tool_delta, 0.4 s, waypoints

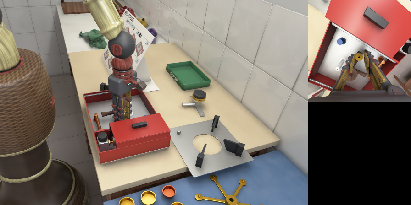R -81 574 701, 0 100 0, -57 0 -82, 30. Base. Camera 632, 3 58 81, 100 -5 0

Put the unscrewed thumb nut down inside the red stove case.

R500500500500500607500
